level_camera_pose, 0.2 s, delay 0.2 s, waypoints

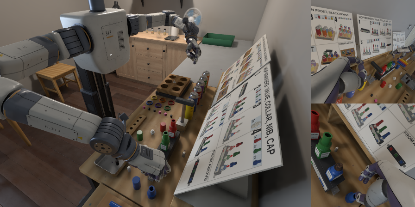R -11 490 279, 2 100 -1, 100 -2 1, 27, tips 15 26 124, 23 67 125, 6 68 125, -10 40 65, -22 39 59. L 159 317 805, -56 64 -52, -68 0 74, 0, tips 33 -78 95, 28 -110 121, 5 -40 64, -9 -38 59, -22 -37 55. Base. Camera 601, 0 60 80, 100 1 0
R497623320502600499600498501027t500500500i500500500m500500500r500500500l500500500 L540579451444564448432500574000t500500500i500500500m500500500r500500500l500500500 B500500500

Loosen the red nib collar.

R503612335501600499581499441027i501500500m500499500r500500501 L540579451445565447431501573000i500499499r500500499 B500501500
